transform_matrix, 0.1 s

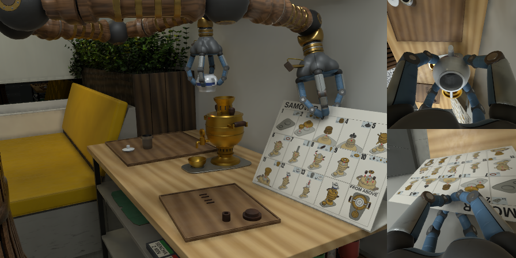R 875 -380 251, -4 -34 -94, 71 65 -27, 4, tips 0 -11 175, 15 -5 177, 0 13 175, -15 3 177. L 766 148 316, 0 1 -100, 72 70 0, 85, tips 0 52 178, 52 -1 178, 0 -53 178, -52 0 178. Base. Camera 38 -1150 451, 44 87 -22, 89 -46 -4
right matrix: -0.704 0.708 -0.045 0.875 0.677 0.651 -0.344 -0.380 -0.215 -0.273 -0.938 0.251; gripper: 0.004; thumb: 0.000 -0.011 0.175; index: 0.015 -0.005 0.177; middle: 0.000 0.013 0.175; ring: -0.015 0.003 0.177
left matrix: -0.695 0.719 0.001 0.766 0.719 0.695 0.006 0.148 0.003 0.004 -1.000 0.316; gripper: 0.085; thumb: 0.000 0.052 0.178; index: 0.052 -0.001 0.178; middle: 0.000 -0.053 0.178; ring: -0.052 0.000 0.178
base: 0.000 0.000 0.000

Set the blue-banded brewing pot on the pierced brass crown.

right matrix: -0.700 0.713 -0.039 0.875 0.680 0.649 -0.342 -0.366 -0.219 -0.266 -0.939 0.250; gripper: 0.000; thumb: 0.000 -0.009 0.174; index: 0.003 0.007 0.170; middle: 0.002 0.005 0.171; ring: -0.004 -0.005 0.170
left matrix: -0.693 0.721 -0.004 0.766 0.721 0.693 -0.001 0.099 0.002 -0.003 -1.000 0.323; gripper: 0.070; thumb: 0.000 0.029 0.170; index: 0.016 -0.004 0.164; middle: 0.002 -0.017 0.164; ring: -0.017 0.001 0.164
